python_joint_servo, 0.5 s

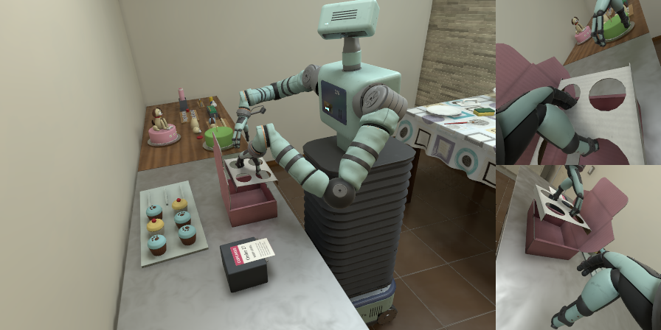R joints 24 67 -21 127 91 -71 25, 408 -219 154, 1 7 -100, 71 70 6, 76, tips 12 -5 105, 18 83 105, 4 83 105. L joints 42 29 -32 113 80 -97 46, 442 35 149, -9 -12 -99, -70 72 -2, 49, tips 12 -8 104, 18 -70 105, 4 -68 105. Torso joints 288. Base. Camera 663 1025 713, -19 -86 -47, -96 26 -9
right.servo_j([0.420, 1.178, -0.374, 2.208, 1.585, -1.235, 0.440])
right.gripper.move(0.076)
right.move_thumb(0.012, -0.005, 0.105)
right.move_index(0.018, 0.083, 0.105)
right.move_middle(0.004, 0.083, 0.105)
left.servo_j([0.734, 0.513, -0.557, 1.978, 1.394, -1.694, 0.806])
left.gripper.move(0.049)
left.move_thumb(0.012, -0.008, 0.104)
left.move_index(0.018, -0.070, 0.105)
left.move_middle(0.004, -0.068, 0.105)
torso.move(0.288)
base.move(0.000, 0.000, 0.000)

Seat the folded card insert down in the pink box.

right.servo_j([0.465, 1.187, -0.419, 2.214, 1.563, -1.300, 0.500])
left.servo_j([0.709, 0.488, -0.600, 1.912, 1.271, -1.653, 0.607])
left.gripper.move(0.034)
left.move_thumb(0.013, -0.014, 0.104)
left.move_index(0.017, -0.065, 0.105)
left.move_middle(0.004, -0.067, 0.105)
